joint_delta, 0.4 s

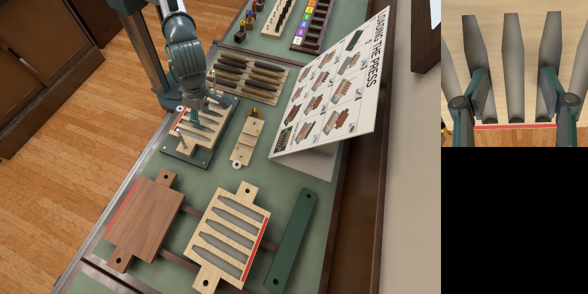R joints 37 86 75 190 0 -86 -51, 624 -440 47, 0 0 -100, 23 -97 0, 53. Torso joints 641. Base. Camera 918 -696 580, -30 34 -89, 81 59 -4

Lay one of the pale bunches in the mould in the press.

R500511500499500489500499 B500500500
